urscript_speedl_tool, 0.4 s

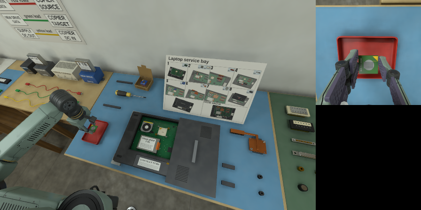R -433 637 311, -12 99 2, 28 1 96, 37. Base. Camera 1562, -10 83 55, 99 12 0

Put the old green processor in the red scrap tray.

speedl(in_tool([-0.010, 0.001, 0.076, 0.00, 0.00, 0.00]), a=5)
rq_move(181)
set_base([0.000, 0.000, 0.000])
